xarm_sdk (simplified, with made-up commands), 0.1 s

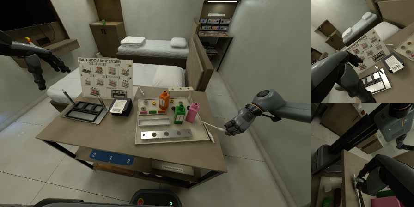R 420 -365 85, 12 30 -95, -71 69 13, 1, tips 17 33 123, 24 56 125, 6 45 64, -14 43 57. L 460 393 364, 0 0 -100, -100 0 0, 96, tips 17 13 122, 29 -106 123, 6 -107 125, -18 -107 121. Base. Head 2 45. Camera 130 2 570, 70 3 -71, 4 -100 0
right.set_servo_cartesian([419.7, -364.8, 84.7, 171.9, 17.2, -136.6])
right.set_gripper_position(5)
right.move_thumb(16.9, 33.3, 123.1)
right.move_index(24.3, 55.8, 124.9)
right.move_middle(5.6, 45.0, 63.7)
right.move_ring(-13.6, 43.2, 56.6)
left.set_servo_cartesian([460.5, 393.1, 364.3, 180.0, 0.0, -90.0])
left.set_gripper_position(850)
left.move_thumb(16.8, 12.6, 122.0)
left.move_index(29.1, -106.0, 123.5)
left.move_middle(5.6, -106.9, 124.6)
left.move_ring(-18.0, -107.0, 121.0)
base.move(0.0, 0.0, 0.0)
head.move(2.0, 45.4)

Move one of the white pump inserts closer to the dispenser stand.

right.set_servo_cartesian([412.9, -306.5, 85.8, 171.2, 16.5, -143.1])
right.set_gripper_position(0)
right.move_thumb(20.5, 48.2, 118.2)
right.move_index(23.3, 41.4, 118.7)
right.move_middle(5.6, 44.6, 64.0)
right.move_ring(-13.5, 42.8, 56.6)
left.set_servo_cartesian([461.1, 393.7, 363.8, 180.0, 0.0, -90.0])
